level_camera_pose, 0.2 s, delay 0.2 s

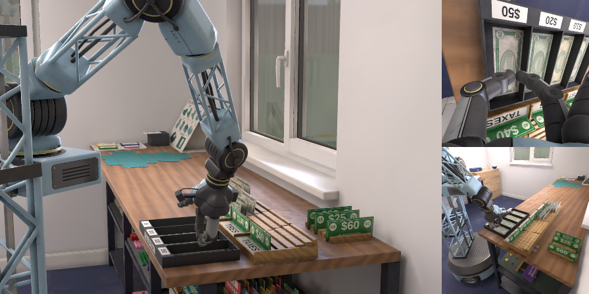R -51 478 1534, -23 90 36, -28 -42 87, 0, tips 0 -12 175, 30 125 157, 0 9 177, -30 125 157. Base. Camera 539, 0 15 99, 100 0 0
R487620633477590536472458587000t500500500i500500500m500500500r500500500 B500500500

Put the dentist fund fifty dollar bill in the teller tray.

R487616634477590536472459587003t500495501i500500501m500505501
